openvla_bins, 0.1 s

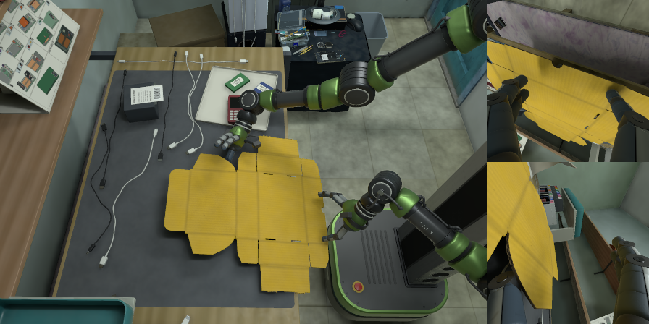R -71 -4 1154, -43 67 -61, 8 -64 -76, 126, tips 0 -76 145, 12 74 147, -12 74 147. L 255 169 1139, -52 15 84, -1 98 -18, 119, tips 0 69 146, 12 -68 147, -12 -68 147. Base. Camera 1890, -1 -51 -86

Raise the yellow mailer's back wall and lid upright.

128 128 128 128 128 128 255 128 128 128 128 128 128 128 128 128 119 121 121 125 124 132 241 128 128 128 128 128 128 128 128 128 128 128 128
